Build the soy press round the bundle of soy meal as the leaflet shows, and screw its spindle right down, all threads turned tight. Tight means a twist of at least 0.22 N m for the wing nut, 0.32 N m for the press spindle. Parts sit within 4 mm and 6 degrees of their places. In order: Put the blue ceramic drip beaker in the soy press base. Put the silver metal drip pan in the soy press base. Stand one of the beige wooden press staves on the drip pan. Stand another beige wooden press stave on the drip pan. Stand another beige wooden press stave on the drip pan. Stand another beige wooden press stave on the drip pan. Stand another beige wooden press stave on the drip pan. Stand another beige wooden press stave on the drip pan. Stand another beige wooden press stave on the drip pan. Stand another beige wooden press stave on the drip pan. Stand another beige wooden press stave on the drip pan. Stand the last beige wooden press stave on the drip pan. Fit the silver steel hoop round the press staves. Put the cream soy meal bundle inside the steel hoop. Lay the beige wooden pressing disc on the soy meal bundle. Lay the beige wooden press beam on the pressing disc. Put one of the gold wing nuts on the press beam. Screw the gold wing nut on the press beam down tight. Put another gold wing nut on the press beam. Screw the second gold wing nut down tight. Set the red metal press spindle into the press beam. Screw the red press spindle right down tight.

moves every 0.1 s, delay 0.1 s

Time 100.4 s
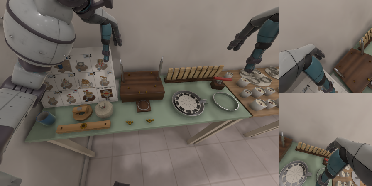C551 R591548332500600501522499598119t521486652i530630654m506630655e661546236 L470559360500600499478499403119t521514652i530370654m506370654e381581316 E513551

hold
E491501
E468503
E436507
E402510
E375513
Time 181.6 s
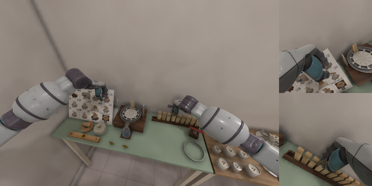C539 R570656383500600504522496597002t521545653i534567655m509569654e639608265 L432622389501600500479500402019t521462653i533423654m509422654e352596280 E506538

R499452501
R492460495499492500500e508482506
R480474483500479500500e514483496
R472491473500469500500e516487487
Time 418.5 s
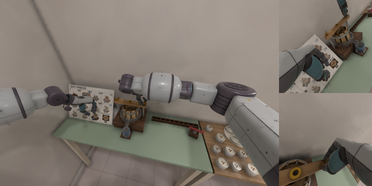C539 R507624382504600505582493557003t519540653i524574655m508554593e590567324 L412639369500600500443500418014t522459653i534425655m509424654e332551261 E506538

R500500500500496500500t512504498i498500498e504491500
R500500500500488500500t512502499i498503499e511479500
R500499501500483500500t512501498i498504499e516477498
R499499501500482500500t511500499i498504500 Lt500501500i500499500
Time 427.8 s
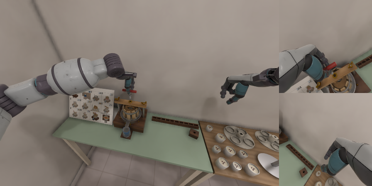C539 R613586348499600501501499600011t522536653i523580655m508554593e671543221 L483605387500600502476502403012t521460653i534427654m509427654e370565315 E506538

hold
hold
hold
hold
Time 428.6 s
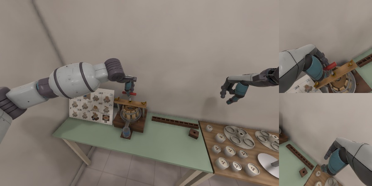C539 R613586348499600501501499600011t522536653i523580655m508554593e671543221 L482608387500600501477501403012t521460653i534427654m509427654e370567314 E506538

L500501503494500499500
L500502502
L501504500499500500500
L501504500
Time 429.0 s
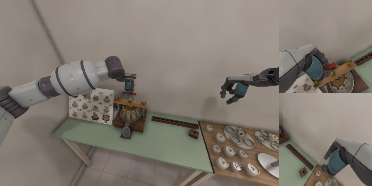C539 R613586348499600501501499600011t522536653i523580655m508554593e671543221 L482609387501600495477495403012t521460653i534427654m509427654e371567315 E506538

L500504500
L500504500
L500505500
L500505500
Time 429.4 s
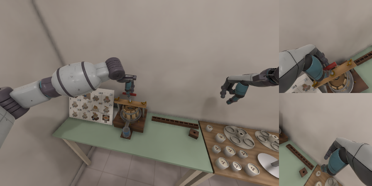C539 R613586348499600501501499600011t522536653i523580655m508554593e671543221 L482611387501600495477495403012t521460653i534427654m509427654e371568315 E506538

L500503500
hold
hold
L500502500500512500500
L500502499500524500500
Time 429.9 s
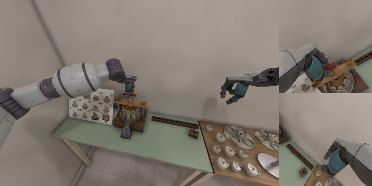C539 R613586348499600501501499600011t522536653i523580655m508554593e671543221 L482612388501600495477495403012t522459653i534427654m509427654e371569315 E506538

L500502499500533500500e489495492
L500502499500538499500
L500502499500540499500e495492498
L500502499499540499500
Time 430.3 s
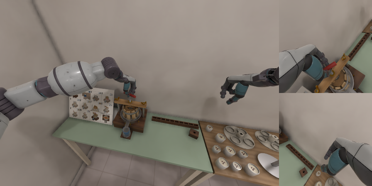C539 R613586348499600501501499600011t522536653i523580655m508554593e671543221 L483612387498600495438495422012t522459653i534426654m509427654e368567313 E506538

L500502499499537499500
L500502499499532499500e509502507
L500502499500521500500
L500502499500509500500
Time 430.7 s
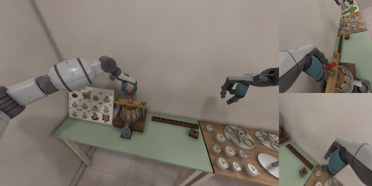C539 R613586348499600501501499600011t522536653i523580655m508554593e671543221 L483612387497600496407496464012t522459653i534426654m509427654e369566314 E506538

L500500499
L500498500499501500500
L500497500
hold
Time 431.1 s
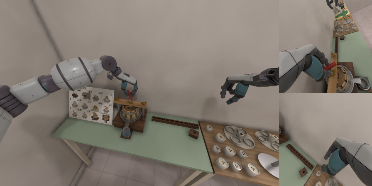C539 R613586348499600501501499600011t522536653i523580655m508554593e671543221 L483612387496600497404496471012t522459653i534426654m509427654e371566315 E506538

hold
hold
hold
L500499499
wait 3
L500499499500500500500
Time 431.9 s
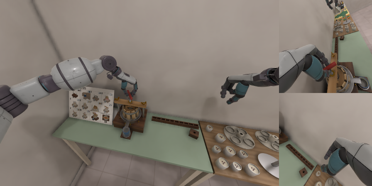C539 R613586348499600501501499600011t522536653i523580655m508554593e671543221 L483612387496600497404496471012t522459653i534426655m509427654e371566315 E506538

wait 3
L500500500t501481494i498510497m500509497
Lt501492498i499504499m500504499
Lt500501500i500499500m499500500
Lm499499500
Li500499500
Lt500500499i500499500m500499500
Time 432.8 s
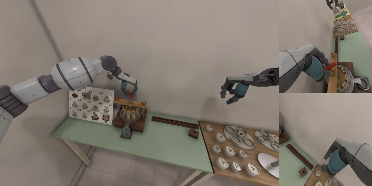C539 R613586348499600501501499600011t522536653i523580655m508554593e671543221 L483612387496600497404495471016t522461653i534424655m508426655e371566315 E506538

Lt500502500i500498500m500498500
Lt500506500i500493499m501492499
Lt500507500m501491499
Lt500504500i500495500m501494500
L500499500
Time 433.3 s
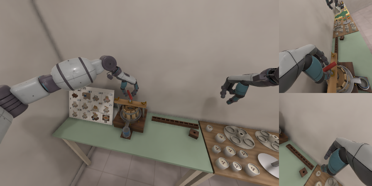C539 R613586348499600501501499600011t522536653i523580655m508554593e671543221 L483612387496600497404495471029t522467653i534418654m509418654e371566315 E506538

L500492499
L500484499500499500500t499498500m500501500
L503482499500491500500t499495500i500504500m500505500
L506487499500481499500i500505500m500505500
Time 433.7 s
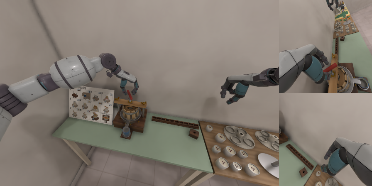C539 R613586348499600501501499600011t522536653i523580655m508554593e671543221 L483608387496600496405495470029t521467653i534417655m509417655e371565315 E506538

L508493499501472499500t500496500i500505500m500505500
L509497498502467499500t500497500i500505500m500506500
L511499497502465499500t500497500i500505500m500506500e501494502
L512501497502464500500t500497500i500505500m500506500
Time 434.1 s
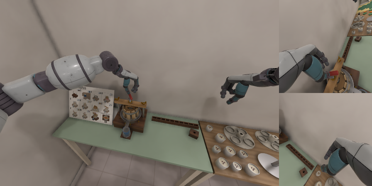C539 R613586348499600501501499600011t522536653i523580655m508554593e671543221 L486605386499600496426497433017t521462653i534424655m509425655e369562315 E506538

L513501498502464500500t500497500i500505500
L512503498502464500500t500497500
L511506498502467501500t500496501
L510509498502470501500e525505517
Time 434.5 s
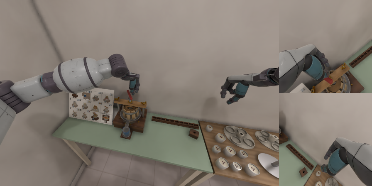C539 R613586348499600501501499600011t522536653i523580655m508554593e671543221 L491606385501600498469498405008t521458653i534429655m509429655e373562318 E506538

L507513499501480501500t500499500i499501500m500501500
L503516500t500498500
L500513500
L499505499
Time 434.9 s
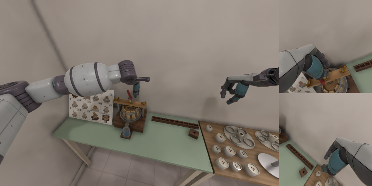C539 R613586348499600501501499600011t522536653i523580655m508554593e671543221 L493611385500600499492499400005t521456654i533430655m509430655e380565323 E506538

Li501500500
hold
L500501499
L495502487500499501500
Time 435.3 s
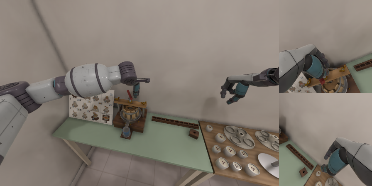C539 R613586348499600501501499600011t522536653i523580655m508554593e671543221 L493612385500600499492499400004t522455654i534430655m509430655e381566323 E506538

L487503472
L473502472501499500500e472498480
L460501483e465494473
L455501501499499500500e467493473
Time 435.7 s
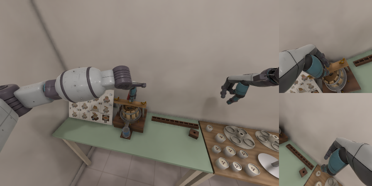C539 R613586347499600501501499600011t522536653i523580655m508554593e670543221 L486613376500600501492501400005t522455654i534430655m510428656e374566318 E506538

L454503520499498500500m499499500e474494478
L468504537499498500500m499497501e490497491
L486503546m499496501e505499505
L507500546499499500500m500497501e520500518
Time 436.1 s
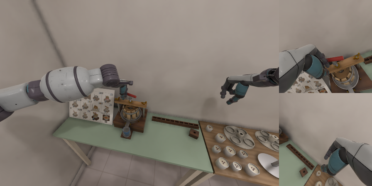C539 R613585348500600501501499600011t522536653i523580655m508554593e672544222 L472613385500600500494500400003t521455654i534433654m509431654e365564310 E506538

L524503539i500496501e530503526
R502500500500500500500 L538500525501498500500m501500500e536504528
L544500509i500496501e537504526
L543501489e530505519
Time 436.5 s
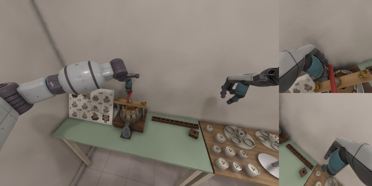C539 R613586347500600501501499600011t522536653i523580655m508554593e671543221 L479614398500600499496499400005t521455654i534430655m509429655e375565319 E506538

L537501472501499500500t503500500i500501500e521505513
L523501460t503501500e507505504
L507502454e494504495
L487501457500499500500t501503501e480501486
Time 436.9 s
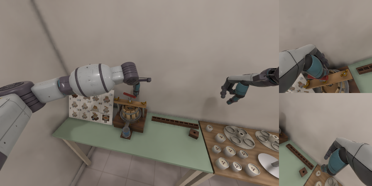C539 R613586347499600501501499600011t522536653i523580655m508554593e670543221 L494614387500600500497500400002t522452653i534429655m509429655e383566324 E506538

L470501466t500504501e470498479
L458502482499499500500e464497474
L453502499499499501500t499500500m499503499e465495472
L455503519499498501500e473494478
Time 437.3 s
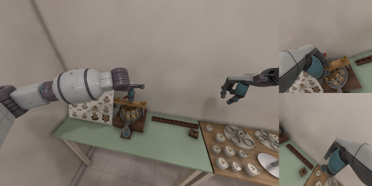C539 R613586348499600501501499600011t522536653i523580655m508554593e670543221 L482614375500600501498501400004t523456654i534430655m510432653e372566317 E506538

L466503534499498500500e486495488
L484503544m500497501e502499503
L503500547t499500500e517500515
L522502539500499500500i501497501e529503524
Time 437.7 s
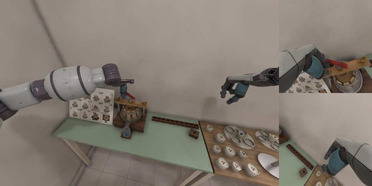C539 R613585348500600501501499600011t522536653i523580655m508554593e671543222 L471615387499600500500500400003t522455654i533433654m509431654e366565312 E506538

L536500529i501496501e536503527
L543501510501499500500e536504526
L544500493501498500500e533505521
L538501474i500500499e522506513
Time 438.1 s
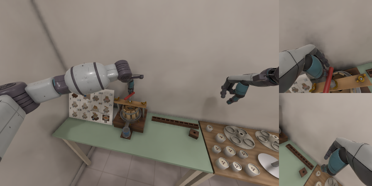C539 R613586348500600501501499600011t522536653i523580655m508554593e671543221 L486615398500600499501499400004t519454653i534429655m509430654e379566321 E506538

L527500462t503501500i500501500e511504506
L508503455500499500500t503502500i500501500e495504496
L489501456t502503500e482503488
L471500466500499500500e470499480
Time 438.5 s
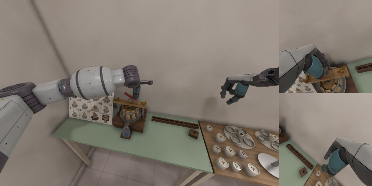C539 R613586348499600501501499600011t522536653i523580655m508554593e670543221 L493616383499600500503500400002t523452653i534429655m509430654e383568324 E506538

L459502478t499503501e464497474
L455502497499499500500t499500500m500503499e465494473
L453504515t499499500
L465505532498498500500t499499500
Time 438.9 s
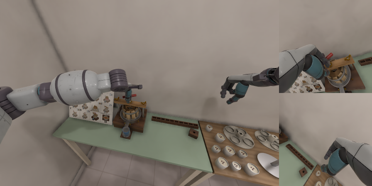C539 R613586348499600501501499600011t522536653i523580655m508554593e670543222 L478616377499600501504501400004t522455653i534430655m509433653e370567316 E506538

L480502544t499499500m500497502
L501501546m500498501e515498514
L519502541500499501500i500497501e527500523
L535501529i500496501e535503527
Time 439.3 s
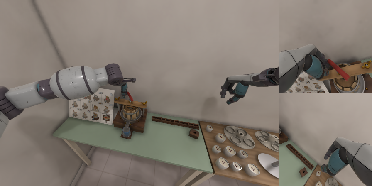C539 R613586348500600501501499600011t522536653i523580655m508554593e671543221 L473617393500600499505499400003t521454653i533432654m509430655e369566314 E506538

L543500514501498500500e538504526
L544500494e532505521
L540501477t503500500e525506515
L527502464501499500500i500501500e512506506
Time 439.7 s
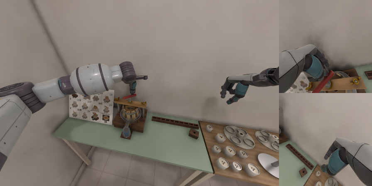C539 R613586348500600501501499600011t522536653i523580655m508554593e671543221 L489617396499600499507499400003t519452653i533429655m509430655e383567324 E506538

L512501455t503503501e499504498
L492501456500499500500e484502489
L474502462t500504502e472501482
L461501478499499500500t499503501e464497476
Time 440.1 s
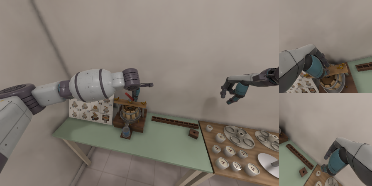C539 R613586348499600501501499600011t522536653i523580655m508554593e670543221 L491617379500600500508500400005t523454653i533430655m509428655e383569324 E506538

L454502493t499500500e463495473
L453502514499498500500t499499499m499500500e469494476
L462503530499498500500e481495485
L479502542m500497501e498496499
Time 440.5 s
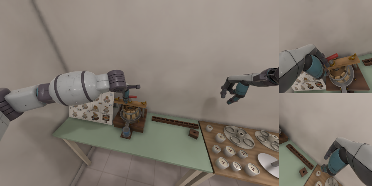C539 R613585348499600501501499600011t522536653i523580655m508554593e671543222 L475617379500600500509500400003t522455653i533430655m509432654e369567314 E506538

L498501546500499500500e513498511
L517502542500499500500
L532502532500499500500i501497501
L542501515i501497500
